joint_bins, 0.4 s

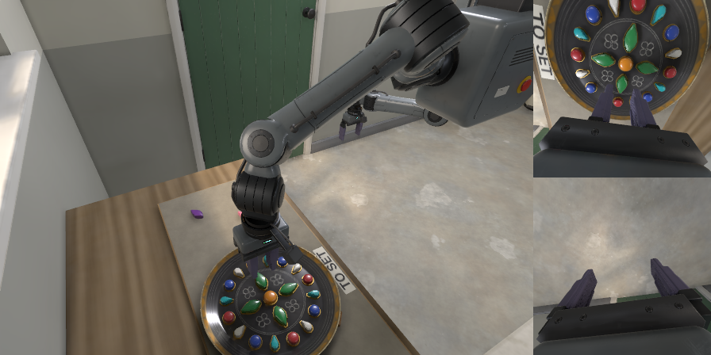R joints 21 -7 -18 65 1 -87 18, 529 -81 577, 0 0 -100, 0 100 0, 94. L joints 49 140 -108 85 -45 34 44, -135 758 863, 0 0 -100, 2 100 0, 32. Torso joints 294. Base. Camera -474 922 1410, 68 -36 -64, -47 -88 -1

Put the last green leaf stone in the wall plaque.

128 128 128 128 128 128 128 255 103 146 144 123 118 157 115 86 128 128 128 128
